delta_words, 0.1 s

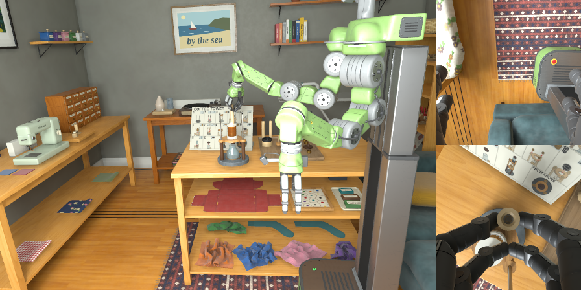R 71 375 1854, -15 93 34, 91 0 42, 14, tips 18 -14 146, 18 16 146, -18 6 143, -18 -6 143. L 198 466 892, -1 100 0, 14 0 99, 126, tips 18 74 147, 18 -74 147, -18 -74 147, -18 74 147. Base. Camera 685, -2 31 95, 100 5 0

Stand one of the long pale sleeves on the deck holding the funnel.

R right 1 down 35 near 1 tipaway 0 close 14t500515494i500479491m500489495r500510495 L right 0
